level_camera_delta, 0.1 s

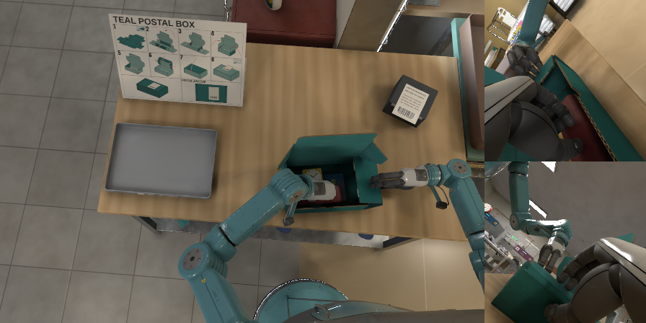R 395 1182 309, -83 56 -5, -55 -83 -3, 32, tips 15 23 124, 21 70 125, 4 70 125. L 219 1189 282, 0 99 16, -100 1 -9, 20, tips 15 -29 124, 20 -62 124, 4 -67 125. Base. Camera 1249, 0 95 31, 100 0 0

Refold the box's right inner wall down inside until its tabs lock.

R480495499501500484499t500500500m500501500 L499506500500500500504t500502501i500496501m500501501
